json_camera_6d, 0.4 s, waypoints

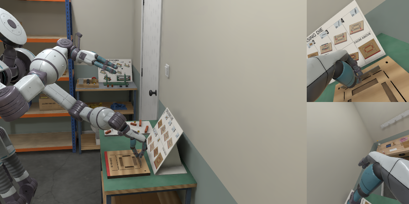R -219 -183 1547, 83 34 44, 37 27 -89, 119, tips 21 -14 152, 30 130 154, 6 130 155. L -87 316 1829, 2 95 31, -97 10 -23, 0, tips 21 -48 153, 34 -66 154, 9 -66 154. Base. Camera 1729, 3 -95 -30
{"right": {"position": [-0.219, -0.183, 1.547], "rotation": [0.426, -0.900, -0.093, 0.368, 0.266, -0.891], "gripper": 0.119, "thumb": [0.021, -0.014, 0.152], "index": [0.030, 0.130, 0.154], "middle": [0.006, 0.130, 0.155]}, "left": {"position": [-0.087, 0.316, 1.829], "rotation": [0.245, 0.291, -0.925, -0.969, 0.096, -0.226], "gripper": 0.000, "thumb": [0.021, -0.048, 0.153], "index": [0.034, -0.066, 0.154], "middle": [0.009, -0.066, 0.154]}, "base": [0.000, 0.000, 0.000]}

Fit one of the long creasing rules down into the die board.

{"right": {"position": [-0.219, -0.183, 1.546], "rotation": [0.426, -0.900, -0.093, 0.368, 0.266, -0.891], "gripper": 0.119, "thumb": [0.021, -0.014, 0.152], "index": [0.030, 0.130, 0.154], "middle": [0.006, 0.130, 0.155]}, "left": {"position": [-0.088, 0.324, 1.831], "rotation": [0.244, 0.290, -0.925, -0.970, 0.097, -0.225], "gripper": 0.000, "thumb": [0.021, -0.056, 0.151], "index": [0.033, -0.061, 0.153], "middle": [0.008, -0.063, 0.153]}, "base": [0.000, 0.000, 0.000]}
